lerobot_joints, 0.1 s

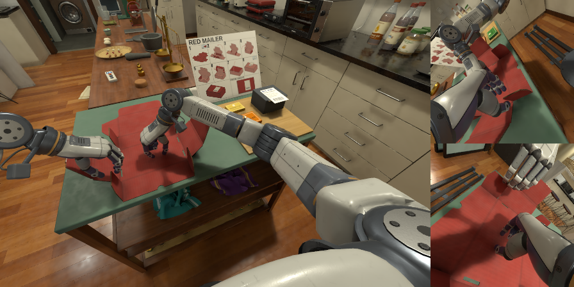R joints 63 19 -58 74 85 -76 -47, 590 -10 798, 1 0 -100, 0 100 0, 13, tips 15 27 124, 15 67 125, 7 43 74, -9 40 66, -21 39 60. L joints 64 45 -57 101 95 -76 -36, 514 133 867, 1 0 -100, -9 100 0, 24, tips 15 -27 124, 21 -67 125, 4 -66 125, -13 -67 121, -27 -70 109. Torso joints 575. Base. Camera 121 -33 1288, 63 -28 -72, -40 -91 0
{"right_j1.pos": 62.5, "right_j2.pos": 18.9, "right_j3.pos": -57.6, "right_j4.pos": 73.5, "right_j5.pos": 84.5, "right_j6.pos": -75.9, "right_j7.pos": -46.9, "right_grip.pos": 14, "right_thumb_x.pos": 14.9, "right_thumb_y.pos": 27.0, "right_thumb_z.pos": 124.4, "right_index_x.pos": 14.7, "right_index_y.pos": 67.2, "right_index_z.pos": 125.0, "right_middle_x.pos": 6.6, "right_middle_y.pos": 43.4, "right_middle_z.pos": 74.1, "right_ring_x.pos": -9.5, "right_ring_y.pos": 40.1, "right_ring_z.pos": 65.6, "right_little_x.pos": -21.3, "right_little_y.pos": 38.9, "right_little_z.pos": 59.6, "left_j1.pos": 63.8, "left_j2.pos": 45.2, "left_j3.pos": -56.6, "left_j4.pos": 101.2, "left_j5.pos": 95.5, "left_j6.pos": -76.4, "left_j7.pos": -36.0, "left_grip.pos": 25, "left_thumb_x.pos": 15.1, "left_thumb_y.pos": -27.0, "left_thumb_z.pos": 124.2, "left_index_x.pos": 21.0, "left_index_y.pos": -66.6, "left_index_z.pos": 125.0, "left_middle_x.pos": 3.9, "left_middle_y.pos": -66.3, "left_middle_z.pos": 125.2, "left_ring_x.pos": -12.7, "left_ring_y.pos": -67.3, "left_ring_z.pos": 121.3, "left_little_x.pos": -27.4, "left_little_y.pos": -69.5, "left_little_z.pos": 108.9, "t1.pos": 575.3, "forward.pos": 0.0, "left.pos": 0.0, "turn_left.pos": 0.0}

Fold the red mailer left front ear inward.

{"right_j1.pos": 61.8, "right_j2.pos": 18.8, "right_j3.pos": -57.9, "right_j4.pos": 72.7, "right_j5.pos": 84.4, "right_j6.pos": -75.4, "right_j7.pos": -47.7, "right_grip.pos": 14, "right_thumb_x.pos": 16.1, "right_thumb_y.pos": 27.6, "right_thumb_z.pos": 124.7, "right_index_x.pos": 14.3, "right_index_y.pos": 67.6, "right_index_z.pos": 125.2, "right_middle_x.pos": 6.5, "right_middle_y.pos": 43.4, "right_middle_z.pos": 73.7, "right_ring_x.pos": -9.5, "right_ring_y.pos": 40.1, "right_ring_z.pos": 65.7, "right_little_x.pos": -21.1, "right_little_y.pos": 39.1, "right_little_z.pos": 59.5, "left_j1.pos": 61.5, "left_j2.pos": 45.1, "left_j3.pos": -57.2, "left_j4.pos": 100.6, "left_j5.pos": 94.4, "left_j6.pos": -74.8, "left_j7.pos": -37.5, "left_grip.pos": 26, "left_thumb_x.pos": 15.0, "left_thumb_y.pos": -26.3, "left_thumb_z.pos": 124.6, "left_index_x.pos": 20.3, "left_index_y.pos": -66.0, "left_index_z.pos": 124.9, "left_middle_x.pos": 4.0, "left_middle_y.pos": -66.5, "left_middle_z.pos": 125.2, "left_ring_x.pos": -12.7, "left_ring_y.pos": -67.0, "left_ring_z.pos": 121.3, "left_little_x.pos": -27.5, "left_little_y.pos": -69.5, "left_little_z.pos": 108.9, "t1.pos": 574.8, "forward.pos": 0.0, "left.pos": 0.1, "turn_left.pos": 0.0}
